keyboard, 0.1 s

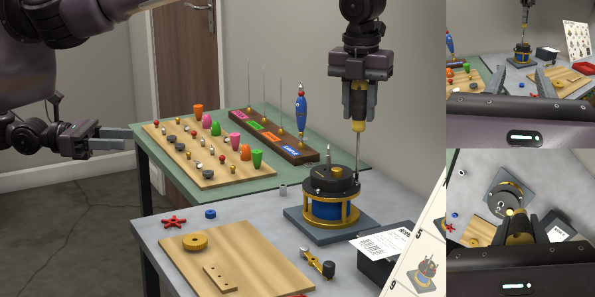R 239 455 1329, 0 100 0, 90 0 -43, 33. L -226 533 1443, 98 0 -20, -20 0 -98, 49. Base. Camera 693, -1 36 93, 100 4 0

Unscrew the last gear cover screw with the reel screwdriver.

R> a1 e12 x33
